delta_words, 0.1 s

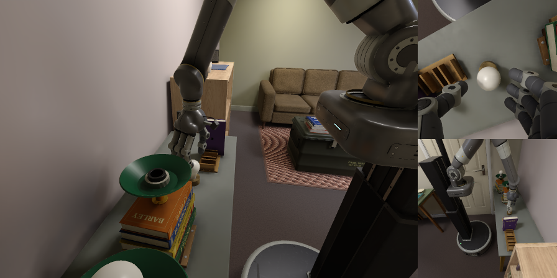R -51 383 614, 0 100 -1, -60 -1 -80, 69, tips 0 -47 176, 30 45 178, 0 45 178, -30 45 178. Base. Camera 510, 1 46 89, 100 -2 0

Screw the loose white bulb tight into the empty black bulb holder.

R left 1 down 10 tipaway 0 close 4t500504500i500498500m500498500r500498500 B500500500
